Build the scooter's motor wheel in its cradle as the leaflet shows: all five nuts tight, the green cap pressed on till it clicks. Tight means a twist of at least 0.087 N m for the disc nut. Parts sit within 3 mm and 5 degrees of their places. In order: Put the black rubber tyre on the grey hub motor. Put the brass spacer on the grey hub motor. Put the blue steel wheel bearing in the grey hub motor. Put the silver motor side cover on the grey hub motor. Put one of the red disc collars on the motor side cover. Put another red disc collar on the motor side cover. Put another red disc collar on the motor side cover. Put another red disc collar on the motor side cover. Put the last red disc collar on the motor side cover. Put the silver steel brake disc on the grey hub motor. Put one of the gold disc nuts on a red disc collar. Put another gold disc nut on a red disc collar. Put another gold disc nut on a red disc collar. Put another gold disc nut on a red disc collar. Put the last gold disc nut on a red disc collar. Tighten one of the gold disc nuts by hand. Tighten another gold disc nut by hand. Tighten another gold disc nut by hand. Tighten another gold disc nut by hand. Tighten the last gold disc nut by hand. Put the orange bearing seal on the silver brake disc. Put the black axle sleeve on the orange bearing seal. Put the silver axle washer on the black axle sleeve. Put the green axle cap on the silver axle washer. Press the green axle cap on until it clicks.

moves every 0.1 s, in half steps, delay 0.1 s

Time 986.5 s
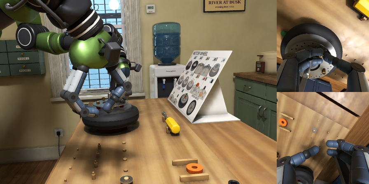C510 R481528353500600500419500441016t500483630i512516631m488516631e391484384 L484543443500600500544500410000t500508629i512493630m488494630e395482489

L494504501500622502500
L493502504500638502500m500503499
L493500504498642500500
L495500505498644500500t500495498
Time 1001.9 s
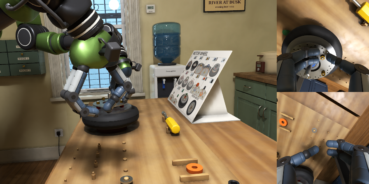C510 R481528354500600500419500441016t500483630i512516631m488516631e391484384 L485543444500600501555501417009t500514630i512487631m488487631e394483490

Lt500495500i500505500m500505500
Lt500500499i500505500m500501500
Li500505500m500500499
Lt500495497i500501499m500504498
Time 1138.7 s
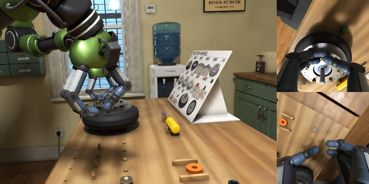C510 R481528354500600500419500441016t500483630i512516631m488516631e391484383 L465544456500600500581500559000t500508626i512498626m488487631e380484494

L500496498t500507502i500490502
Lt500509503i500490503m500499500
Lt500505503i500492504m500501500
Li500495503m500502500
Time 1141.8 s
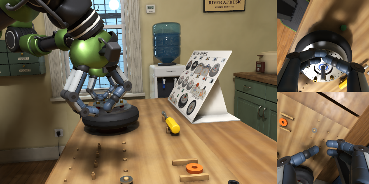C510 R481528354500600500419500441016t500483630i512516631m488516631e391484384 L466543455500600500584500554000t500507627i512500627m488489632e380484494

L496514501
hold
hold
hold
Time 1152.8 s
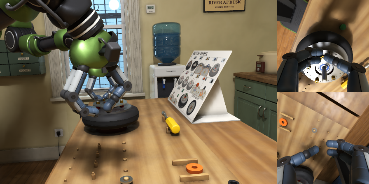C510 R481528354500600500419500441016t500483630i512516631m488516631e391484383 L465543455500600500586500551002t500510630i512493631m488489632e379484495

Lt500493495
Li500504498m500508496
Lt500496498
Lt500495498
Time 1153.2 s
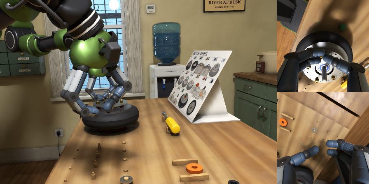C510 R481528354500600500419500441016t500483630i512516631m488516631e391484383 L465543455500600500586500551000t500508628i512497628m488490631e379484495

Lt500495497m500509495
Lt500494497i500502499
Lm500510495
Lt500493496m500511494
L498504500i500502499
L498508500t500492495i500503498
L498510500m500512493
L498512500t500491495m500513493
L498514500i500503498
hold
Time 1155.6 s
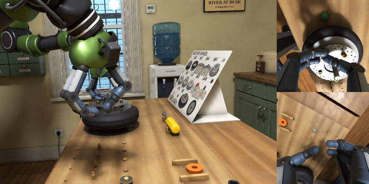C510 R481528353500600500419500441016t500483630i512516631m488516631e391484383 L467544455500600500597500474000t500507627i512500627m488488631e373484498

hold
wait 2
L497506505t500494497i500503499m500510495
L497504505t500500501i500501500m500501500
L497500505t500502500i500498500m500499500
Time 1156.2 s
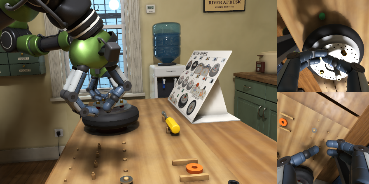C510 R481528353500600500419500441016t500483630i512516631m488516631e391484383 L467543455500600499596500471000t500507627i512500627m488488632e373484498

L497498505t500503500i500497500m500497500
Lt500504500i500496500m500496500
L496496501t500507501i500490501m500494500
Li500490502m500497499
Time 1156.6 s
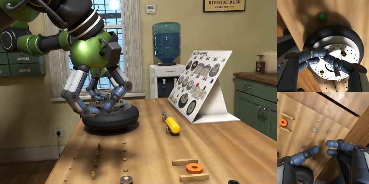C510 R481528354500600500419500441016t500483630i512516631m488516631e391484383 L467543456500600500596500471006t500512628i512495628m488484632e372484498

Lt500504501i500491502m500501499
Lt500501501i500495502
hold
Lt500500501i500498501
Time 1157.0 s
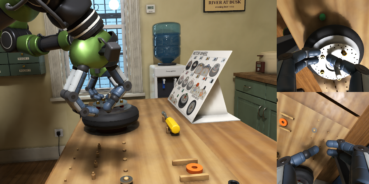C510 R481528354500600500419500441016t500483630i512516631m488516631e391484383 L467543455500600500596500471013t500516629i512486630m488485631e372484498

hold
L497500503500486500500
L494500501500460500500
L494498501500434500500
L494498500500420498500
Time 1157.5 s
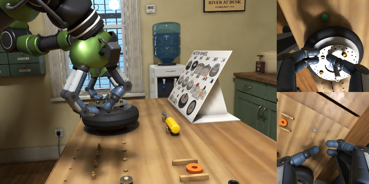C510 R481528354500600500419500441016t500483630i512516631m488516631e391484383 L466543456499600500599501487014t500516629i512485630m488485631e373484498

L496498499500414498500
L496498499501414498500
L496498499502412500500
L496498499500412500500
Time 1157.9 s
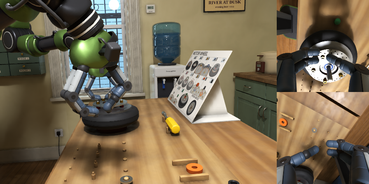C510 R481528354500600500419500441016t500483630i512516631m488516631e391484383 L465543456500600500594500535014t500516629i512485630m488485631e376484497

L495498497500412500500
L495500497500412500500
L495500497500414500500
L495500497500414500500
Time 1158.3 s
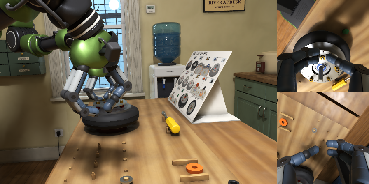C510 R481528354500600500419500441016t500483630i512516631m488516631e391484383 L465543455500600499566500575014t500516629i512485630m488485631e383484492

L495498497500414500500
L497498497500412502500
L497498497502428501500
L498498499500454502500
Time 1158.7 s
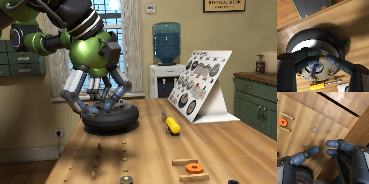C510 R481528354500600500419500441016t500483630i512516631m488516631e391484384 L465543454500600499524500597014t500516629i512485630m488485631e390483487

hold
hold
L499498502500498500500
hold
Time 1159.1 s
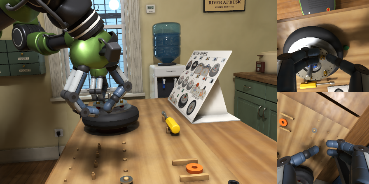C510 R481528354500600500419500441016t500483630i512516631m488516631e391484384 L464543454500600500515500599014t500516629i512485630m488485631e391483486

hold
L498500500
Lt500496500i500504500m500504500
Lt500495500m500505500
Lt500495500i500505500m500505500
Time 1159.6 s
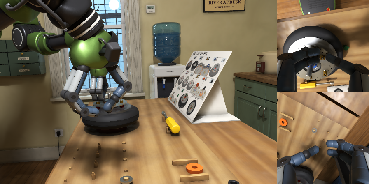C510 R481528354500600500419500441016t500483630i512516631m488516631e391484384 L465543454500600500514500599008t500513629i512488630m488488631e391483486

Lt500495500i500505500m500505500
Lt500501500i500505500m500501500
Lt500501500i500505501
Lt500498499i500499500m500501499
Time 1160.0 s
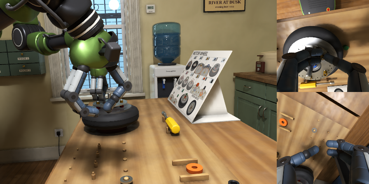C510 R481528354500600500419500441016t500483630i512516631m488516631e391484384 L465543454500600500514500599003t500512630i512493631m488489631e391483486

Lt500491495i500503497m500506497
Lt500485490i500508494m500511494
Lt500485490i500509494m500513493
Lt500490494i500505497m500512493
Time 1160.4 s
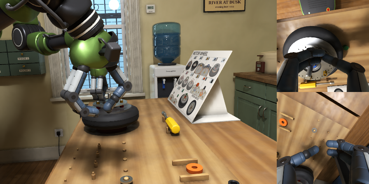C510 R481528354500600500419500441016t500483630i512516631m488516631e391484384 L465543454500600500514500599000t500507628i512498627m488489631e391483486

Lt500489493i500504498m500514492
Lt500488492i500504498m500515491
L498502500
L498504500t500487491i500505497m500516490
L498508500
L498512500t500486491m500517490
hold
L498512500
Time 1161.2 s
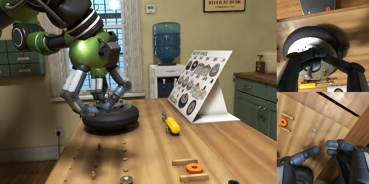C510 R481528354500600500419500441016t500483630i512516631m488516631e391484384 L465543454501600500514500599000t500507627i512500627m488489631e391483486

hold
hold
L499512502500524502500
L499512502500550502500
L499512504500570502500t500485490i500505497m500516491
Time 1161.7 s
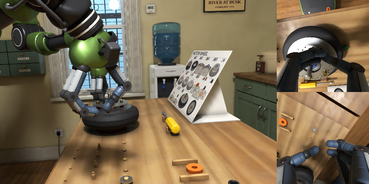C510 R481528354500600500419500441016t500483630i512516631m488516631e391484383 L465543454500600500520500598000t500507627i512500627m488489631e390483487

L499512504500576500500
L501510504502578500500
L500510502502578500500
L500510502502580500500
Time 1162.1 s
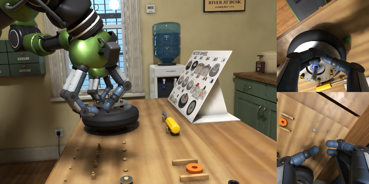C510 R481528354500600500419500441016t500483630i512516631m488516631e391484383 L465544455500600499557500582000t500506626i512500626m488488632e384484491

L502510501500576500500
L502510500500556500500
hold
Lt500488492m500518490
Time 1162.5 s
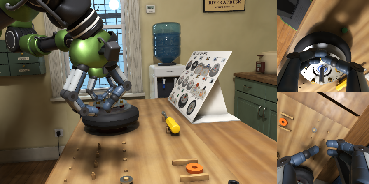C510 R481528354500600500419500441016t500483630i512516631m488516631e391484383 L465544456500600499583500555000t500505626i512500626m488488631e379484495

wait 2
L501504496t500491494i500504497m500513493
L501502496t500497498i500501499m500505498
L501498496t500501500i500499500m500499500
L501496496t500502500i500498500m500498500
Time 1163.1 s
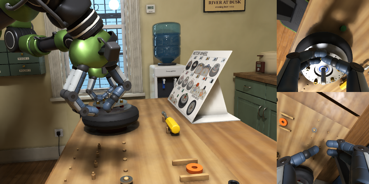C510 R481528354500600500419500441016t500483630i512516631m488516631e391484383 L465544456500600499585500553000t500505626i512499627m488489631e379484495

Lt500503500i500497500m500496500
L500496498t500504500i500496500m500496500
Lt500508502i500490503m500495500
Lt500509503i500490503m500499500
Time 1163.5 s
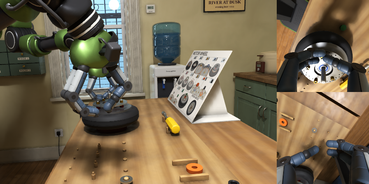C510 R481528354500600500419500441016t500483630i512516631m488516631e391484383 L466543455500600500585500553003t500510626i512495627m488484631e379484495

Lt500505503i500492503m500501500
hold
hold
Li500498501m500501500
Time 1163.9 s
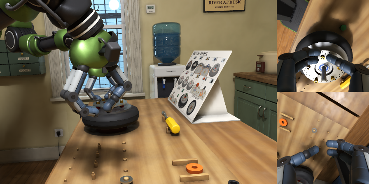C510 R481528354500600500419500441016t500483630i512516631m488516631e391484383 L465543455500600500585500552014t500516630i512486630m488484631e379484495

L498498500500502500500
L500498500500508500500
hold
L500500500500506500500
hold
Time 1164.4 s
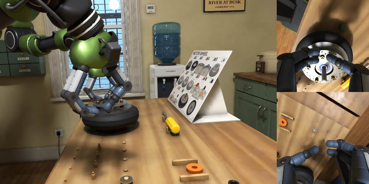C510 R481528354500600500419500441016t500483630i512516631m488516631e391484383 L466543455500600500587500550014t500516630i512485631m488485631e379484495

hold
L498498500
hold
Lt500496500i500504500m500504500
Lt500495500i500505500m500505500
Lt500495500i500505500m500505500
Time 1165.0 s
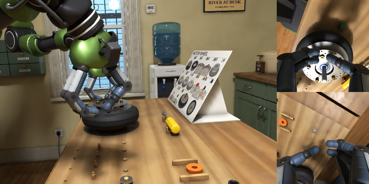C510 R481528354500600500419500441016t500483630i512516631m488516631e391484383 L466543455500600500587500549010t500514630i512487631m488487631e379484495

Lt500495500i500505500m500505500
Lt500495500i500505500m500500499
Lt500500499i500505500m500500499
Lt500496497i500502498m500504497
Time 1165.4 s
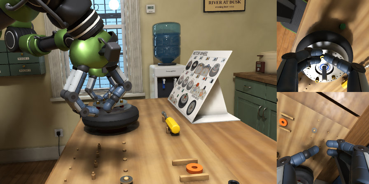C510 R481528354500600500419500441016t500483630i512516631m488516631e391484383 L466543455500600500587500549002t500510630i512493631m488489631e379484495

Lm500505498
hold
Lt500498499
Lm500505498
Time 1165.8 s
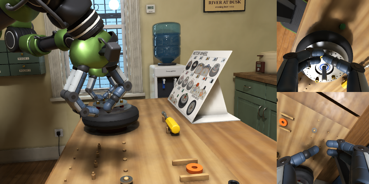C510 R481528354500600500419500441016t500483630i512516631m488516631e391484383 L466543455500600500587500549000t500507628i512495629m488489631e379484495

Lt500498499
Lt500497499i500501500
hold
Lt500496498m500506497
L498504500
L498506500t500495497i500502499m500507496
L498510500
L498512500
L496514501t500494497i500502499m500509496
hold
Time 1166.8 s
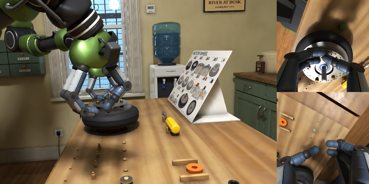C510 R481528354500600500419500441016t500483630i512516631m488516631e391484383 L466543455500600500587500549000t500507627i512496628m488488631e379484495

hold
L496512501500522500500t500494497i500502498m500511495
L498512500502546500500
L498512500502564500500t500493497i500503499m500512495
L498510500502570500500
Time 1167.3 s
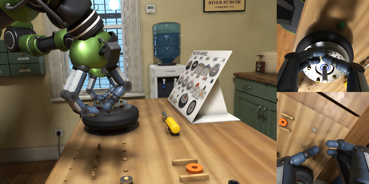C510 R481528354500600500419500441016t500483630i512516631m488516631e391484383 L466543455500600500593500536000t500506626i512497627m488488631e377484496

L500510500500572500500t500492497i500503499m500513494
L500510500500572500500
L500510500500572500500t500491496i500503498m500514492
L498510500502568500500
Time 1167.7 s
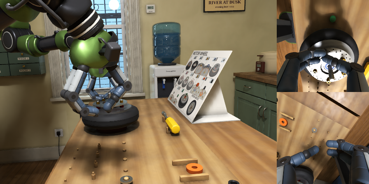C510 R481528354500600500419500441016t500483630i512516631m488516631e391484383 L467543455500600499600500498000t500506627i512498628m488488631e373484498

L498510500502550500500t500490494i500504498m500515492
hold
L497510503500512500500t500489493i500504497m500516491
hold
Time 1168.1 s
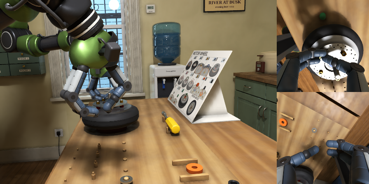C510 R481528353500600500419500441016t500483630i512516631m488516631e391484383 L467543455500600500596500472000t500506627i512499627m488488631e373484498

hold
Lt500489493i500505497m500518490
L495508505t500494497i500502499m500509496
L495504505t500500501i500500501m500501500
L495502505t500502500i500498500m500499500
L495500505t500503500i500497500m500497500
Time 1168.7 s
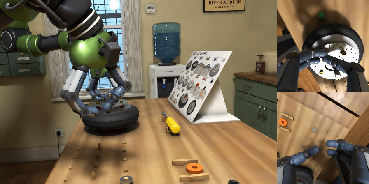C510 R481528353500600500419500441016t500483630i512516631m488516631e391484383 L467543455500600499596500471000t500506627i512498628m488487632e373484498

L495498503t500504500i500496499m500496500
L495496503t500506501i500491501m500494500
L496496501t500508502i500491502
Lt500506502i500492502m500500499
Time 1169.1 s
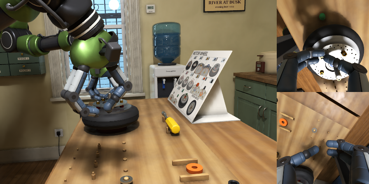C510 R481528354500600500419500441016t500483630i512516631m488516631e391484383 L467543455500600500596500471008t500512627i512492628m488483631e372484499

Lt500503502i500495502m500503499
hold
hold
Lt500501500i500498501m500499500
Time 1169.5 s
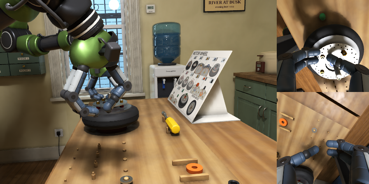C510 R481528354500600500419500441016t500483630i512516631m488516631e391484383 L467543455500600500596500471014t500516629i512486630m488485631e372484499

Lm500499500
L498488500
L498472500500498500500
L498460500500490500500
L500460498500476500500
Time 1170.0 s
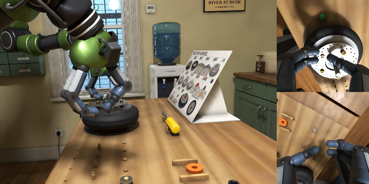C510 R481528354500600500419500441016t500483630i512516631m488516631e391484383 L467541455500600500596500472016t500517629i512484631m488484631e372484499

L502468493500462500500
L505474486500456500500
L506478482500452500500
L507482480500452500500
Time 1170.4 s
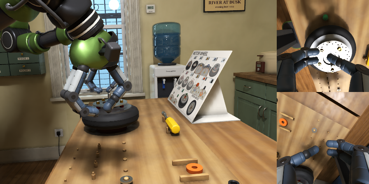C510 R481528354500600500419500441016t500483630i512516631m488516631e391484383 L467536454500600500600500491016t500517629i512484631m488484631e375484497

L507484478500452500500
L507488478500452500500
L508490475500454500500
L508492475502454500500
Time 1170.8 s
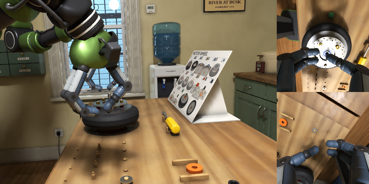C510 R481528354500600500419500441016t500483630i512516631m488516631e391484383 L469533450500600499598500518016t500517629i512484631m488484631e380484494

L508494475502454500500
L508496475500452500500
L508498475500452500500
L508498475500452500500
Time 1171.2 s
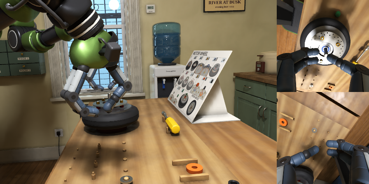C510 R481528354500600500419500441016t500483630i512516631m488516631e391484384 L471532445500600500589500546016t500517629i512484631m488484631e386484489

L508500475500452500500
L508502475500452500500
L508504475500452500500
L509506477500454500500
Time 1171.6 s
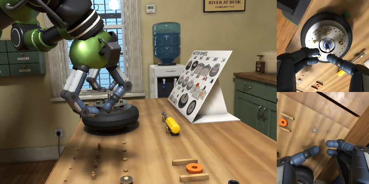C510 R481528354500600500419500441016t500483630i512516631m488516631e391484384 L472533442500600500575500566016t500517629i512484631m488484631e392482484

L507508478500454500500
L507512480500454500500
L506516484500452500500
L503520489500452500500
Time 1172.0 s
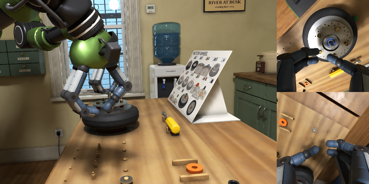C510 R481528353500600500419500441016t500483630i512516631m488516631e391484384 L474535438500600500555500583016t500517629i512484631m488484631e398480478

L502518493500462500500
L500512498500476500500
hold
hold
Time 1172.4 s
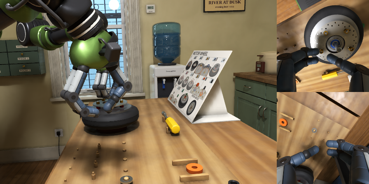C510 R481528353500600500419500441016t500483630i512516631m488516631e391484384 L474538436500600500537500593016t500517629i512484631m488484631e401479476

hold
L498498500
hold
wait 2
L498498500
